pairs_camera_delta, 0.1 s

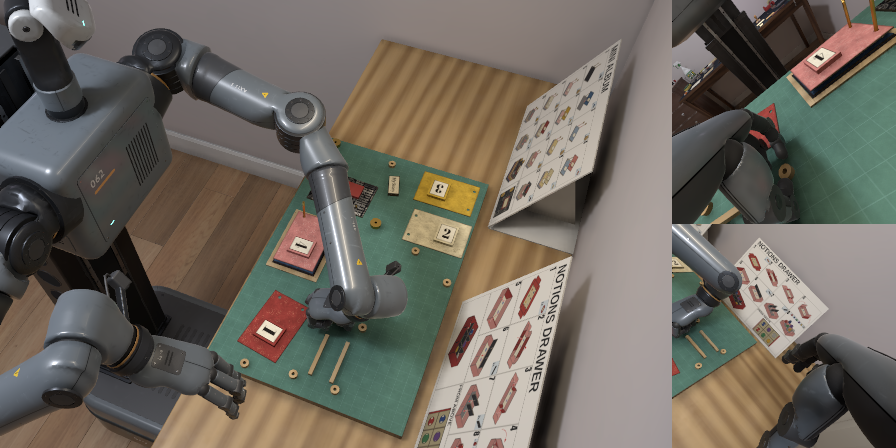R -200 232 944, -1 58 81, 99 11 -7, 96, tips 17 -13 122, 29 106 123, 6 107 125, -18 107 121. L -11 196 1322, 0 59 81, 93 29 -21, 12, tips 17 -27 108, 26 -66 109, 6 -44 75, -13 -40 67. Base. Camera 1205, 0 -59 -81

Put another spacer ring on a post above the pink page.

R: position x=+0 y=+0 z=+0 thumb thumb_x=+0 thumb_y=+0 thumb_z=+0 | L: position x=+0 y=+2 z=+4 rotation rx=-0.1 ry=+0.1 rz=-0.1 grip=-1 thumb thumb_x=+0 thumb_y=-1 thumb_z=+0 index index_x=+0 index_y=+0 index_z=+0 middle middle_x=+0 middle_y=+0 middle_z=+0 ring ring_x=+0 ring_y=+0 ring_z=+0 | base forward=+0 left=+0 turn_left=+0.0
